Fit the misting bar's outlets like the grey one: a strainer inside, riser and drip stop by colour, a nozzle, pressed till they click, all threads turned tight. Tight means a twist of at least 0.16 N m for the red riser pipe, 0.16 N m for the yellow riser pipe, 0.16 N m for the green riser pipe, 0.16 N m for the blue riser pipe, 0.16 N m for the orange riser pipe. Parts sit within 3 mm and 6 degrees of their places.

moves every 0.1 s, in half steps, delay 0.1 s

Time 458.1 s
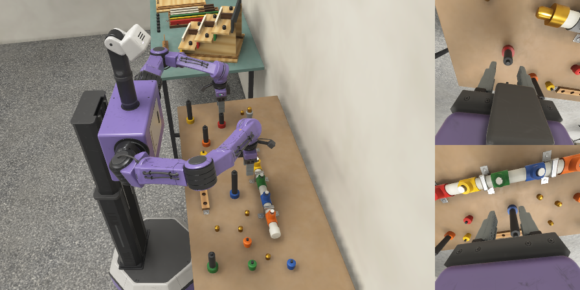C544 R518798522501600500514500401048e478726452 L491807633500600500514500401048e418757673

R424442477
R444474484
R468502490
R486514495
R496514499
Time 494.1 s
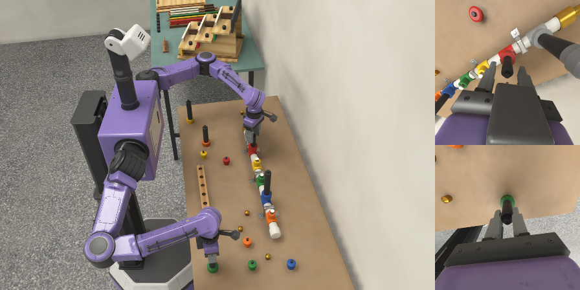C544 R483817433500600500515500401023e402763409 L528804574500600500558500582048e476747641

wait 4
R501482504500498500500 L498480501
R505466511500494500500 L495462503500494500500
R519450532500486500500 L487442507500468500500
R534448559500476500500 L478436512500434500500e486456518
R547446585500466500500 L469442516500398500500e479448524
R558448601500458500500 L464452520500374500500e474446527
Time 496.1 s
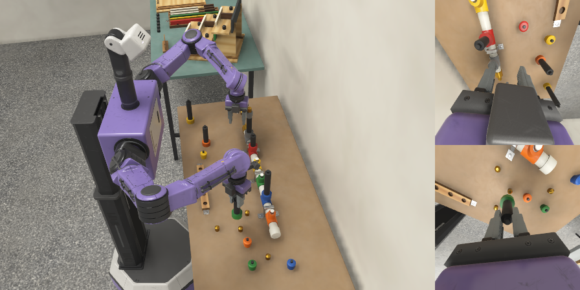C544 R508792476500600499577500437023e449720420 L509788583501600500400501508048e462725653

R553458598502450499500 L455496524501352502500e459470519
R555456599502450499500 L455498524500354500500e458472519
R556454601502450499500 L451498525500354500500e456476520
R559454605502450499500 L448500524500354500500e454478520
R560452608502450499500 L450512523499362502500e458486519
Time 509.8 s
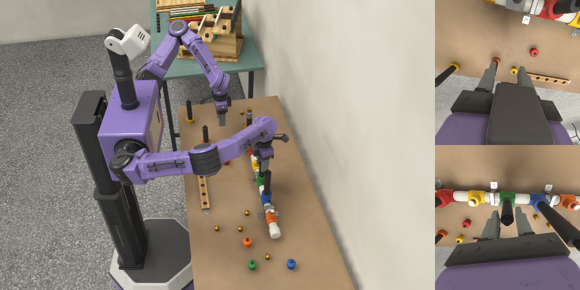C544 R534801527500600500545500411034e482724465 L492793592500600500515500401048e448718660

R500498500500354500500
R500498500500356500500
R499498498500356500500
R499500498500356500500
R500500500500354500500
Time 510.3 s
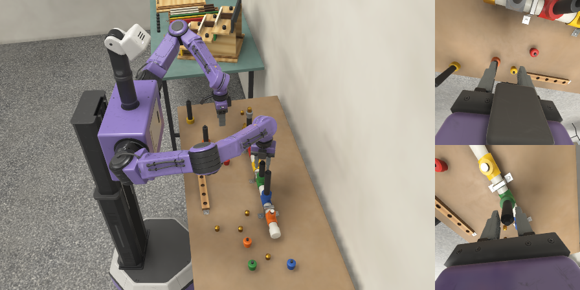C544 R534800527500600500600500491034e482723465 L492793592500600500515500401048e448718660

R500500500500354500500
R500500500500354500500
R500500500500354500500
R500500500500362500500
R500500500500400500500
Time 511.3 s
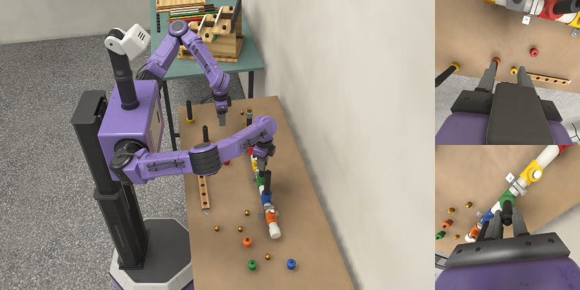C544 R534801527500600500555500584023e482724465 L492793592500600500515500401048e448718660

R498500499500644500500
R499500498500646500500e501498504
R499500498500646500500
R500500500500646500500
R500500500500646500500
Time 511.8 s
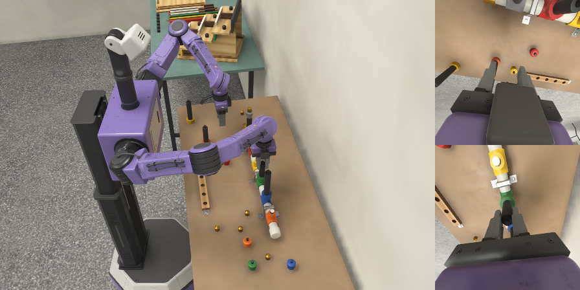C544 R534801527500600500600500499023e482724465 L492793592500600500515500401048e448718660

R500500500500646500500
R500500500500646500500
R499500498500644500500
R499500498500644500500e498496501
R499500498500644500500
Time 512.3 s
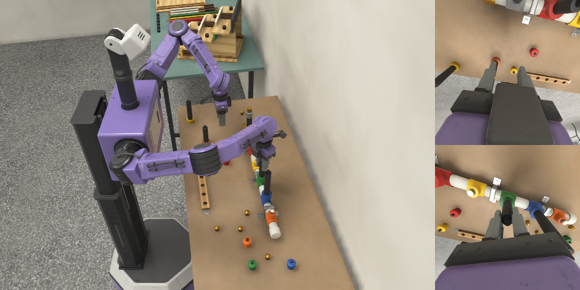C544 R534801527500600500552500415023e482724465 L492793592500600500515500401048e448718660

R499500498500646500500
R499500498500646500500
R499500498500646500500
R499500498500646500500
R499500498500646500500
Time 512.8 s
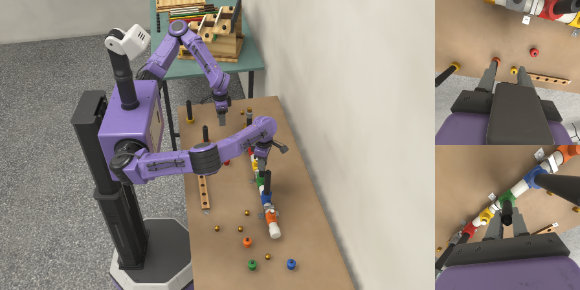C544 R534801527500600500456500410023e482724465 L492793592500600500515500401048e448718660

R499500498500646500500
R499500498500646500500
R499500498500646500500
R499500498500646500500
R499500498500638500500
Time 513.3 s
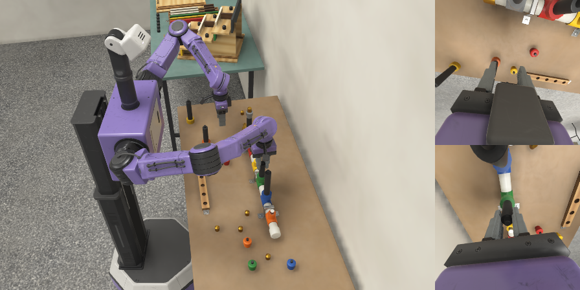C544 R534801527500600500400500490023e482724465 L492793592500600500515500401048e448718660

R499500498500600500500
R499500498500550500511
R499500498500478500500
R499500498500418500500
R500500500500378500500e499492504
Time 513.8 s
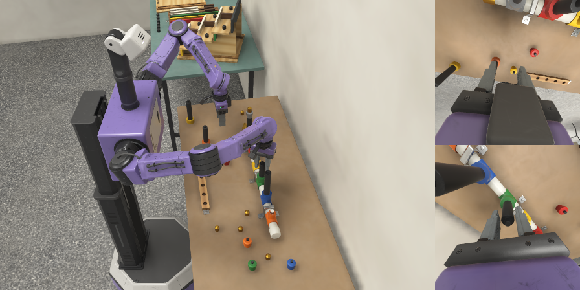C544 R534801527500600500406500533034e482724465 L492793592500600500515500401048e448718660

R500500500500360500500
R500500500499356498500
R498500501499354498500
R500500500499354498500
R500500500500354500500
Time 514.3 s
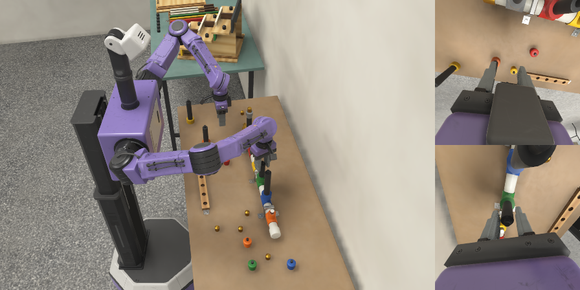C544 R534801527500600500419500441034e482724465 L492793592500600500515500401048e448717660

R500500500500356500500
R500500500500356500500
R500500500500356500500
R500500500500354500500
R500500500500354500500
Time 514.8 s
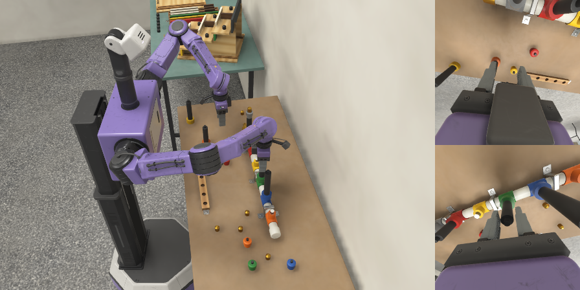C544 R534801527500600500506500400034e482724465 L492793592500600500515500401048e448717660

R500498500500354500500
R500498500500356500500
R498500501500356500500
R498500501500354500500
R500500500500354500500
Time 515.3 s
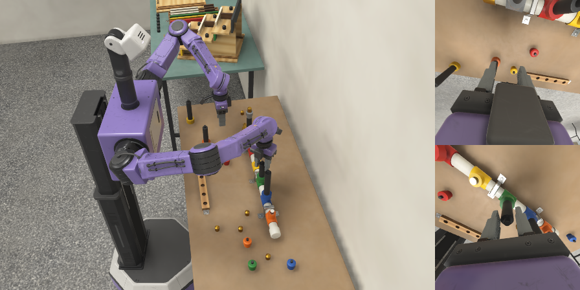C544 R534801527500600500588500452034e482724465 L492793592500600500515500401048e448717660

R499500498500354500500
R499500498500356500500
R500500500500356500500
R500500500500354500500
R500500500500354500500
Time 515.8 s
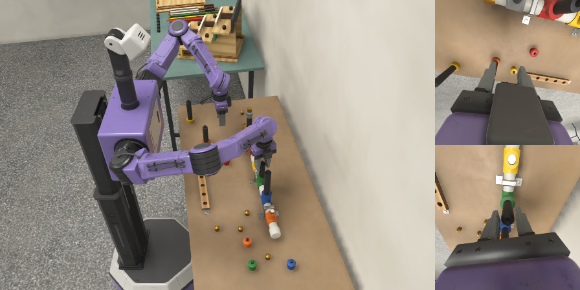C544 R534801527500600500587500549034e482724465 L492793592500600500515500401048e448717660

R500500500500362500500
R500500500500400500500
R500498500500444500500
hold
hold
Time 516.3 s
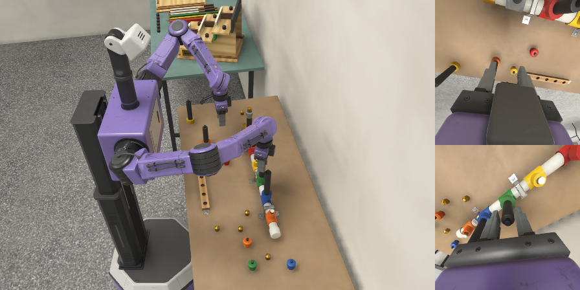C544 R534801527500600500531500595034e482724465 L492793592500600500515500401048e448717660

hold
hold
R500500500500544500466
R500502500500588500500
R499502498500624500500
R499502498500636500500e499496502
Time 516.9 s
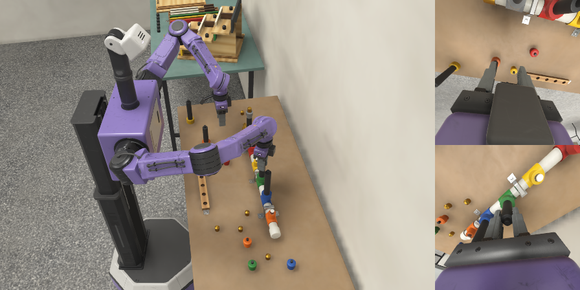C544 R534801527500600500547500588023e482724465 L492793592500600500515500401048e448717660

R499502498500640500500
R499502498500642500500
R499502498500642500500
R499502498500642500500
R499502498500642500500
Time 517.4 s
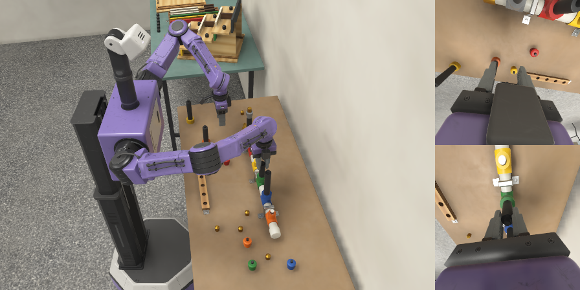C544 R534801527500600500599500512023e482724465 L492793592500600500515500401048e448718660

R499502498500642500500
R499502498500642500500
R499502498500642500500
R499502498500642500500
R499502498500642500500
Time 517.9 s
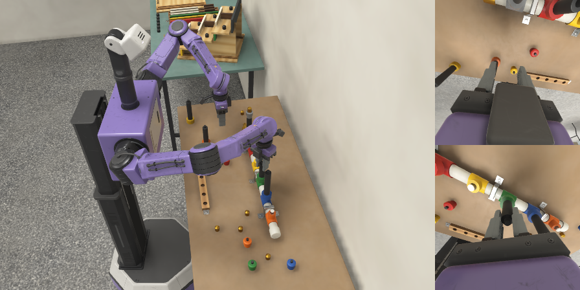C544 R534801527500600500565500424023e482724465 L492793592500600500515500401048e448718660

R499502498500642500500
R499502498500642500500
R499502498500642500500
R499502498500638500500e499494502
R499502498500612500500
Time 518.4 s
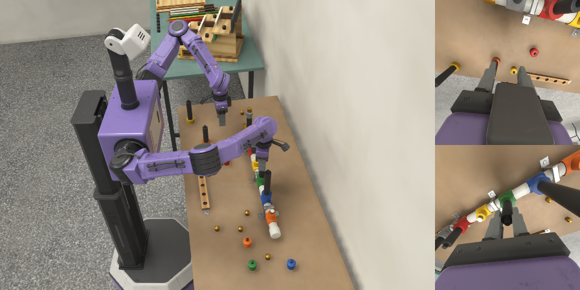C544 R534801527500600500472500404023e482725465 L492793592500600500515500401048e448718660

R499502498500584500500
R499502498500562500500
R499502498500550500500
R499502498500548500500
R499502498500546500500
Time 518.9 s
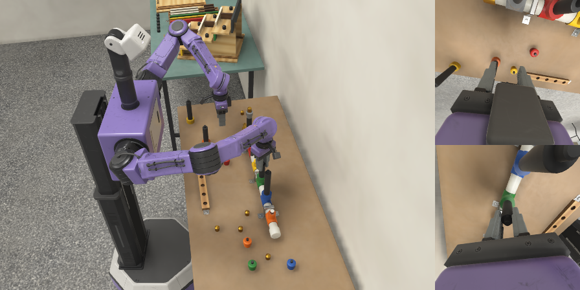C544 R534801527500600500421500438023e482724465 L492793592500600500515500401048e448718660

R499502498500546500500
R499502498500546500500
R499502498500546500500
R499502498500546500500
R499502498500546500500
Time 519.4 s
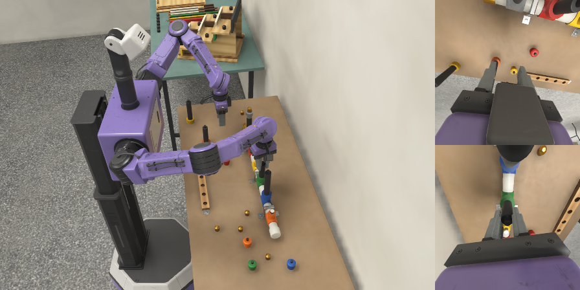C544 R534801527500600500406500467023e482724465 L492793592500600500515500401048e448718660

R499502498500546500500
R499502498500546500500
R499502498500546500500
R499502498500538500500
R499502498500528500500
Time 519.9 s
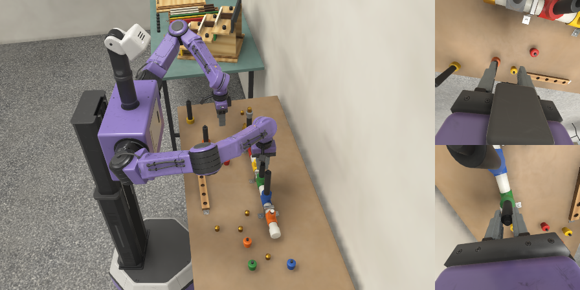C544 R534801527500600500400500498023e482724465 L492793592500600500515500401048e448718660

R500500500500498500500
hold
hold
hold
hold
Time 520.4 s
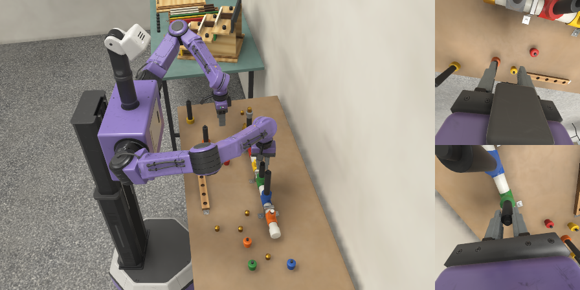C544 R534801527500600500400500504023e482724465 L492793592500600500515500401048e448718660

R499500498500496500525
hold
R499500498500498500500
hold
R500498500
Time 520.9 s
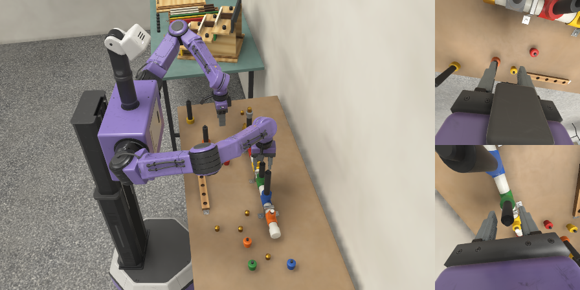C544 R534802527500600500400500502048e482724465 L492793592500600500515500401048e448718660

R500486500
R500468500
R500446500
R500428500
R500428500
R500438500
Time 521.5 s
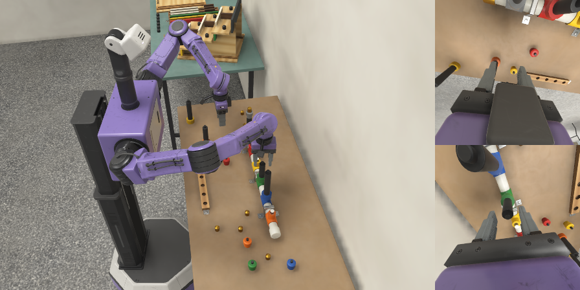C544 R534795527500600500400500502048e481721465 L492793592500600500515500401048e448718660

R498462501
R500480500
hold
hold
hold
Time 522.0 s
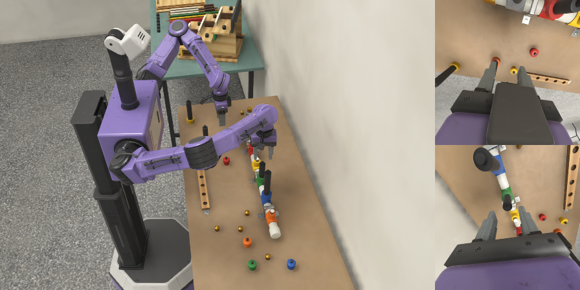C544 R534787527500600500400500502048e479717465 L492793592500600500515500401048e448718660

hold
B500500508
B500500523
R499500502 B500500542
L499500504 B500500556
R498498507 L498500507 B500500564
